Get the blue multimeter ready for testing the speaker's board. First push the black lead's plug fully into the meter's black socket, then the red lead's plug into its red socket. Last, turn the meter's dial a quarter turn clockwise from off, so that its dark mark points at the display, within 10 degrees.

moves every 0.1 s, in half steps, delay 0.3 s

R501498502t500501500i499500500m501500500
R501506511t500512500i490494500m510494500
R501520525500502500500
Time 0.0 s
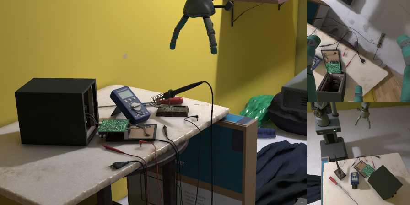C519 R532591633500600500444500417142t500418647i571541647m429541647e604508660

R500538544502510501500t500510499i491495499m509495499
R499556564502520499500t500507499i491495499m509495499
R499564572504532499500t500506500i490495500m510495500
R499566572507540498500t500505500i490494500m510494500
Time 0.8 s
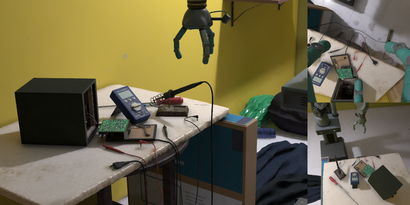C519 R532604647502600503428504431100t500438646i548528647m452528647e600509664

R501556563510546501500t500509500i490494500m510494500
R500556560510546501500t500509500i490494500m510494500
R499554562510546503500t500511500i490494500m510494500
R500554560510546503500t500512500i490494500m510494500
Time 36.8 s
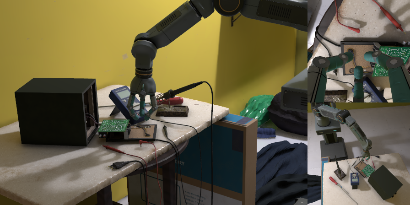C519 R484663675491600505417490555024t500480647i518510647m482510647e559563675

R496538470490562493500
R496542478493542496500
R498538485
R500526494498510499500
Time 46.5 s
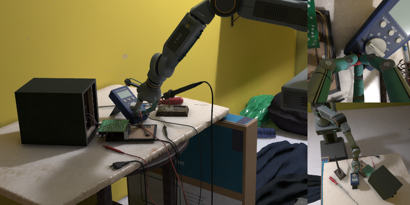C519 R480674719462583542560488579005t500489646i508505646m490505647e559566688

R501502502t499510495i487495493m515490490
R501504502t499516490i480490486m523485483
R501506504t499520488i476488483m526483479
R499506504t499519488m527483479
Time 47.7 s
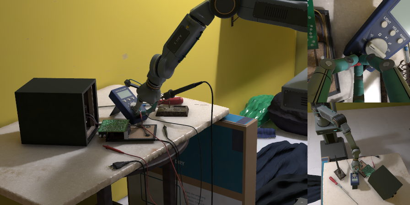C519 R480675720462583542560488579003t500491645i507504645m490505646e558567688

R493518510
R495520509
R497522510
Rt500518489i476486482m527485480
R498520508
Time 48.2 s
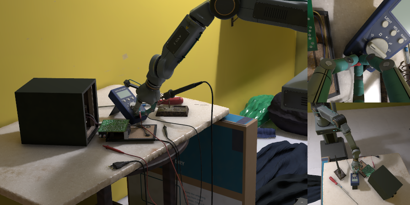C519 R479676720462583542560488579003t500491645i507504645m490505646e558568688

R498514506
R501510504
R501506502
R501502502
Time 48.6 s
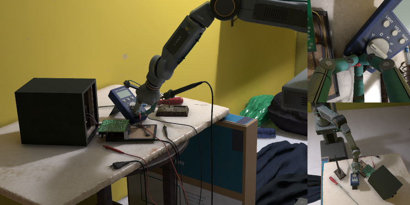C519 R479676720462582542560488579003t500491645i507503645m490506646e558569688

R501502502
hold
hold
R499504504t500520487i474486479m529483477
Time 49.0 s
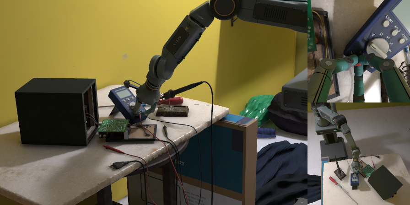C519 R479676720462583542561488579003t500491645i507503645m490506646e558568688

R496504505t500521486i472485477m530483475
R494506507m530482475
R493510509
R493514510
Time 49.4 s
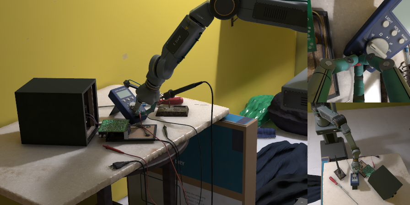C519 R479676720462583542560488579003t500491645i507503645m490506646e558569688

R493516510
R495518511
R495520509
hold
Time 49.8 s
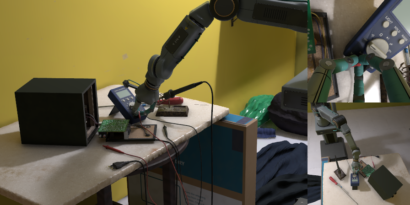C519 R478676721462583542560488579002t500491645i507503645m490506646e558569689

hold
hold
hold
hold
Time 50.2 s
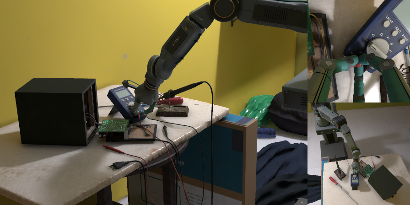C519 R478676721462582542560488579002t500492644i507503644m490506646e558570689

hold
hold
R499510504t500517490i477488483m526485481
R501502502t500507497i490495495m511494495
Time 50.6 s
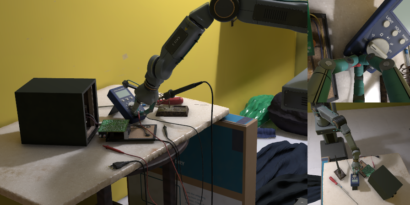C519 R478676721462582542560488579002t500492644i507503644m490506646e558570689

R502498501t500499500i501500500m499500500
R504496499t500497500i502501500m498501500
Rt500497499i503501499m497502499
R504494499
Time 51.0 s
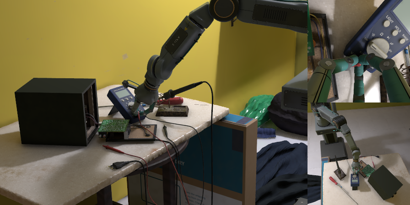C519 R478676721462583542561488579004t500491645i508503645m490506647e558570689

R505490497496498499500i501501500
R505486495493498496500
R507486498
R505492497
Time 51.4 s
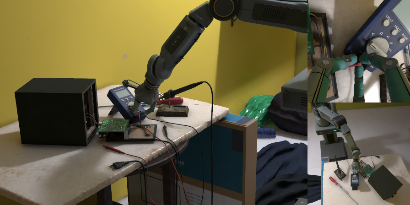C519 R478676721463583542560488579010t500488644i510505644m487508646e558569689

Rt500501500
Rt500499501i502501501m499500500
Rt500497502i503502502
hold
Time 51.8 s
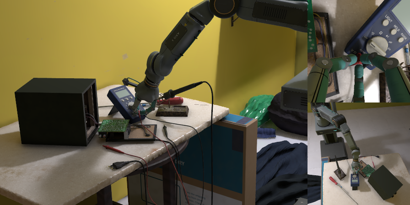C519 R479675721464585539560489580011t500487644i511505644m486508646e559567689

R503498503t500502501i498500501m504498500
R502500507t500503501i496499501
R504502507t500504500i496498500m504498500
Rt500504500i495497500m499500500
Rt500505500i500500499m499500500
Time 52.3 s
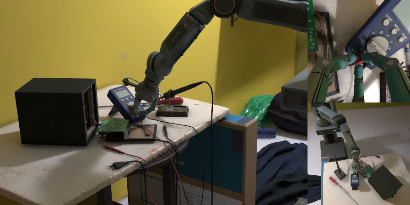C519 R479675720464585539560489580012t500487646i512507646m487508646e559567689

R499500502i500501500
R498498501t500501500i498500500m501500500
R496496501t500502498i493496497m506498497
R496496501t500505497i489494495m510495495
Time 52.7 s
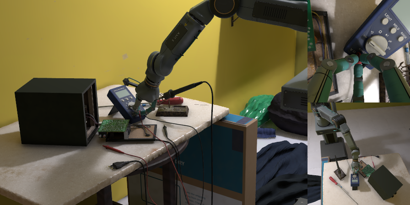C519 R479675721464585539560489580007t500492647i510505647m486507647e559567690

R494496498t500507496i488493493m513493493
R494496498t500506497i491495495m511495495
Rt500504498i493497496m509497496
hold
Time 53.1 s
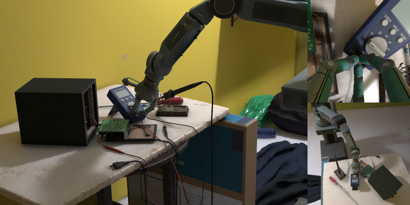C519 R478675721464585539560489579004t500493646i508504646m487506646e558568690

Ri492497496
hold
hold
Rt500502499i496498498m504498498
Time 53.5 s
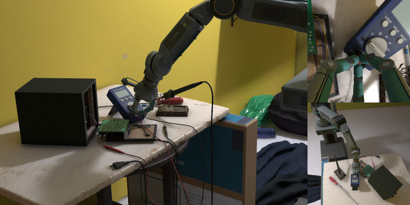C519 R478675721464585539560489580004t500493646i508504646m487506646e558568690

Rt500499500i500499500m501500500
Rt500498500i502501500m498501500
Rt500498500
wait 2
R500496500
R496496499
R494496498
R490496497
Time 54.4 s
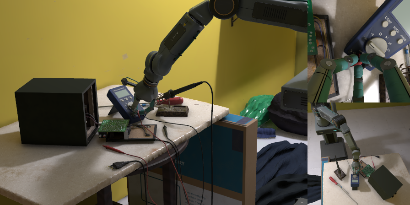C519 R478674721464585539560489580009t500490646i510505647m485507646e558568690

R492496498
R494496498
hold
Rm500501500
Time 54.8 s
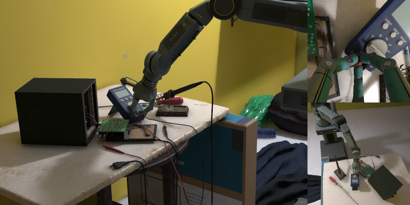C519 R477674720464585539560489580010t500490646i510505647m485508646e558569689

hold
hold
R501498502t500504501i495498500m499502501
R501496504
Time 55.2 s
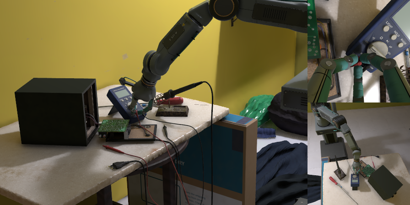C519 R476674720464585539560489580010t500490646i510505647m485507646e558569689

Rt500505500i495498500
Rt500503498i496498497m504498498
Rt500506496i491495494m511494495
Rt500510494i487492491m515491492
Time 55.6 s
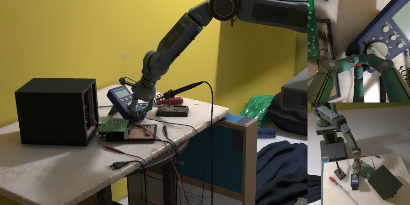C519 R476674720464585539560489580007t500493647i507504647m484509647e558569689

Ri488493492
Rm512493494
Rt500509495m512493493
hold
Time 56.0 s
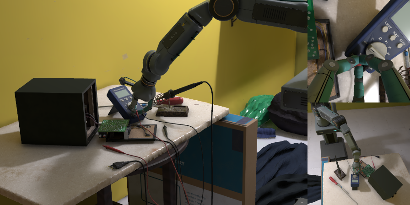C519 R476674721464585539560489580003t500494646i506504646m486508646e558569689

R502498501t500514491i483490487m518489488
R499500502t500517489i479488483m522487485
R498502501i478487483
R497506503i478487483
R496510505t500518488i477486481m523486485
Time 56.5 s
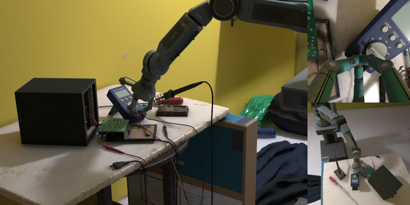C519 R476674721464585539560489580003t500494646i506504646m486508645e558569689

R496516507t500520486i474484477m526485482
R496518507t500522484i473485475m529483478
R496520507t500523484i471484474m530483477
R498522508
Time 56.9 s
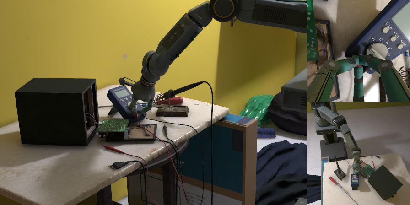C519 R475674721464585539560489580001t500495645i505503645m486508645e558570689

R497522510m529483478
Rt500524483m530483478
hold
Rm530484478
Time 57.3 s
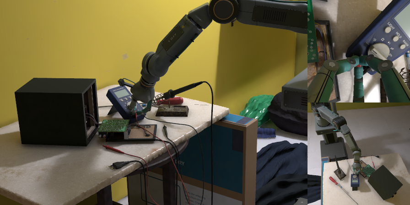C519 R475675721464585539560489580001t500495645i505504645m487507644e557572689

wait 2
R502510507t500513493i484490489m516491491
R505502504t500499500i499500500m501500500
R505498504t500498500i501501500m498501500
R504496501t500496500i503503500m497502500
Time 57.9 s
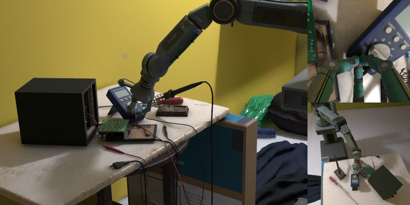C519 R475675721463584539560489580001t500495645i505504645m486507644e557573689

R504496501i503503500
R504494499
R507486496
R511480491t500496500i504502500
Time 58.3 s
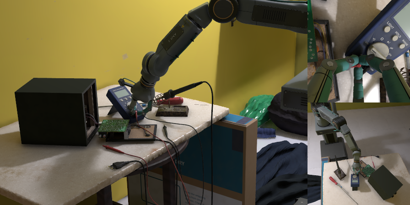C519 R475675721464585539560489580007t500491645i507504645m483508645e558571690

R517480492t500495501i504502501m502500501
R520482495t500495501i504502501m504499501
Ri503501501
R510494501
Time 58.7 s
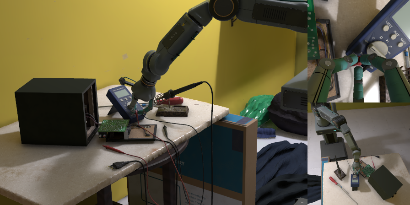C519 R476673720464585539560489580014t500487646i511507645m483509645e558568689

Rt500499500m501499501
Rm500500501
hold
hold
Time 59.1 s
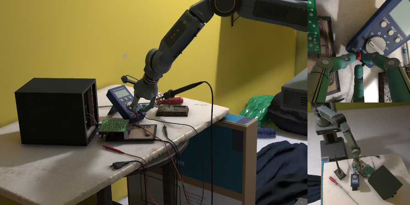C519 R478672720464585539560489580015t500485647i513508646m486508646e559566689

Rt500505500i497498501m505497500
R504498501
R504500499t500505500i496498500m505497499
Rt500505500i495497500m505497500
R502502501t500505500i495497500m505497500
R499502502t500505500i495497500m505498500
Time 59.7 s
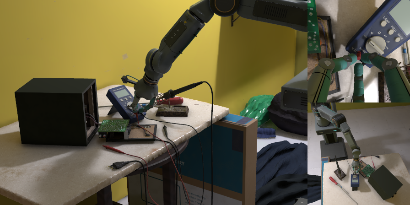C519 R478672720464585539560489580008t500488647i511507647m489506647e559566689

R498502506t500501500i498498499m502499499
R496504507t500505498i494496497m506496497
R495508509t500509495i489493493m512493493
R495514509t500507497i491495495m510494495
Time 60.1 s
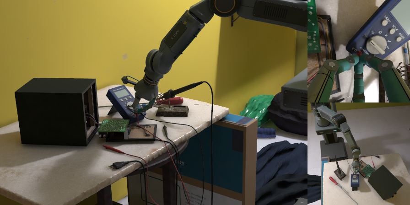C519 R478673720464585539560489580000t500492647i507504648m493504648e559566689

R495520511t500507497
R495524511i491495495
R495524509
R498522508
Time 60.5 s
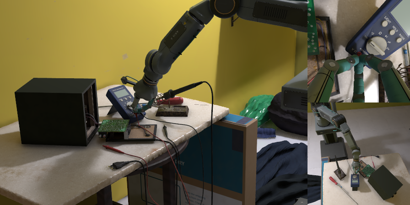C519 R477673721464585539560489580000t500493647i506504647m494504647e559567689

R498520508i492495496
hold
R500512506498500499500
R503504503
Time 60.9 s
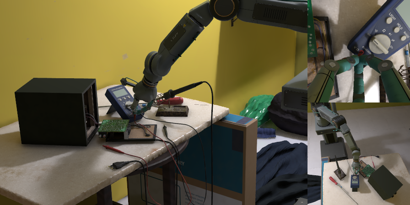C519 R477675721463584539560489580000t500493647i506504647m494504648e558570690

R507492498
R512480493
R514472487
R514470485t500507496i491494495m510494494
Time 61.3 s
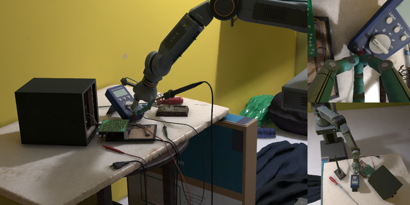C519 R477674721463585539559490580000t500493647i506504647m494504648e558569690

Rt500508496i490494494m511494493
R507488496t500509495i489493493m512493492
Rt500510495i488493492m513493492
Rt500511494i487492491m514492491
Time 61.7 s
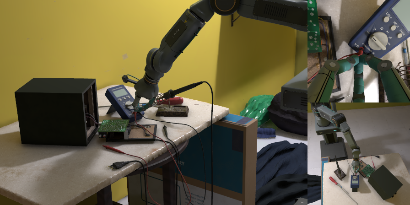C519 R479671719463585538559490580000t500493647i506504647m494504648e559565689

Ri486492491m515491490
R502496501t500509495i488493493m512493492
Rt500504498i495497497m506497497
Rt500503498m505497497
Ri495497497
